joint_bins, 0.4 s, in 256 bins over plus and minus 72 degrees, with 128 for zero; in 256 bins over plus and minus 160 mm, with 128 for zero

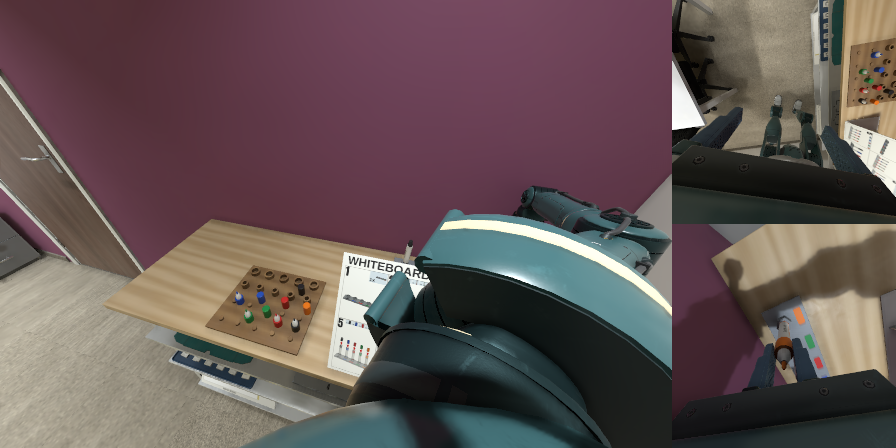R joints 108 120 -116 44 91 -77 95, -19 -793 134, 1 0 -100, -18 98 0, 24. L joints 125 38 -98 106 -60 97 -113, 393 140 443, 0 0 -100, 0 -100 0, 110. Torso joints 487. Base. Head -52 36. Camera 83 -69 631, 50 -64 -59, -79 -62 0

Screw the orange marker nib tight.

128 128 128 129 128 128 130 91 128 128 128 128 128 128 128 255 128 128 128 128 128 128
